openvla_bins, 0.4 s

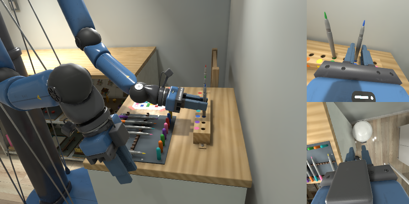R -58 153 484, 41 83 37, -22 49 -84, 24. L 169 6 747, 97 18 -15, -22 49 -84, 22. Base. Camera 1273, -9 -87 -48

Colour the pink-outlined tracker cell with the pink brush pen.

128 128 128 128 128 128 66 104 122 132 133 117 147 59 128 128 128
